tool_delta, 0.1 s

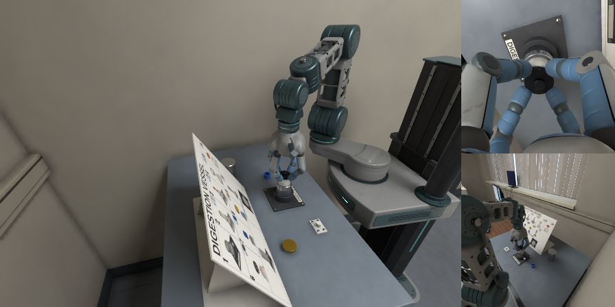R 143 460 572, 0 100 0, -66 0 75, 32, tips 0 -23 157, 25 0 157, 0 28 157, -26 0 157. Base. Camera 572, -4 54 84, 100 7 0

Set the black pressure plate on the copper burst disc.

R500500501500500500485t500509496i487502495m500487494r512502495 B500500500
